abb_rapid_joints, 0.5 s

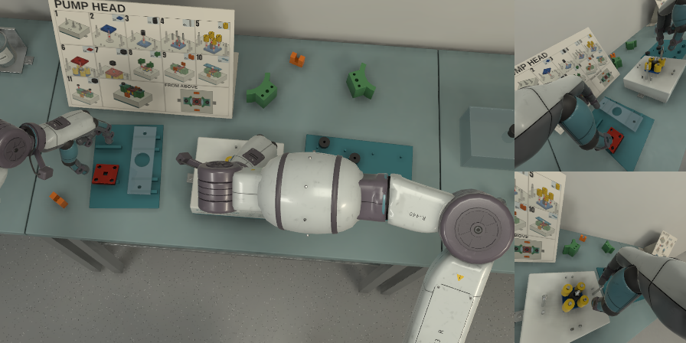R joints 152 18 -101 111 80 -101 125, 681 54 158, 3 0 -100, 80 -60 3, 18, tips 22 32 153, 23 85 154, 9 55 92. L joints -18 102 61 103 115 -59 -5, 694 413 144, -11 -20 -97, -87 49 0, 43, tips 21 -15 153, 21 -101 154, 8 -55 93. Torso joints 292. Base. Camera 250 21 1437, 32 2 -95, 8 -100 1
T_ROB_R: MoveAbsJ [151.6,18.4,-101.4,110.7,80.4,-100.9,125.2], vmax, fine, tool0;
T_ROB_R: g_MoveTo 17.7;
T_ROB_R: Set_thumb [21.6,31.6,153.2];
T_ROB_R: Set_index [22.8,84.6,154.5];
T_ROB_R: Set_middle [8.7,54.9,91.6];
T_ROB_L: MoveAbsJ [-17.6,101.8,60.7,103.2,114.8,-59.2,-5.4], vmax, fine, tool0;
T_ROB_L: g_MoveTo 42.9;
T_ROB_L: Set_thumb [21.3,-14.6,153.2];
T_ROB_L: Set_index [21.3,-101.0,154.4];
T_ROB_L: Set_middle [8.4,-54.7,93.0];
Set_torso [291.5];
Set_base [0.0,0.0,0.0];

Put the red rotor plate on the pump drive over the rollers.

T_ROB_R: MoveAbsJ [152.1,43.4,-101.3,123.4,72.4,-77.3,93.5], vmax, fine, tool0;
T_ROB_R: Set_thumb [21.4,31.8,153.2];
T_ROB_R: Set_index [22.7,84.4,154.4];
T_ROB_R: Set_middle [8.7,54.5,92.8];
T_ROB_L: MoveAbsJ [-26.2,109.7,63.0,90.2,134.6,-70.2,-41.3], vmax, fine, tool0;
T_ROB_L: g_MoveTo 43.1;
T_ROB_L: Set_thumb [21.3,-14.2,153.2];
T_ROB_L: Set_index [21.3,-100.7,154.4];
T_ROB_L: Set_middle [8.5,-54.7,93.1];
Set_base [-0.1,0.1,0.0];
